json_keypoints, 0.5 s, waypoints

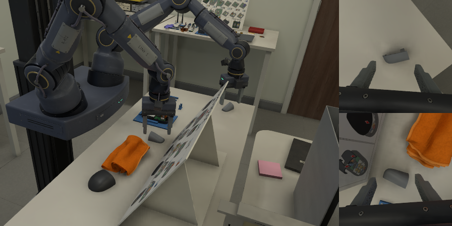R 412 -97 848, 0 0 -100, -91 -42 0, 73. L 603 262 848, 1 0 -100, 77 63 1, 73. Base. Camera 725 -910 1413, -28 83 -49, 93 36 7
{"right": {"points": [412.3, -97.5, 967.8, 453.9, -77.7, 847.7, 369.9, -116.7, 847.9]}, "left": {"points": [601.9, 261.8, 967.7, 638.6, 291.2, 847.9, 566.9, 232.4, 847.4]}, "base": [0.0, 0.0, 0.000]}

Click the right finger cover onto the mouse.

{"right": {"points": [413.1, -97.8, 936.1, 454.7, -78.1, 816.1, 370.8, -117.1, 816.2]}, "left": {"points": [602.0, 262.4, 967.4, 638.6, 291.8, 847.6, 566.9, 232.9, 847.2]}, "base": [0.2, -0.1, 0.000]}
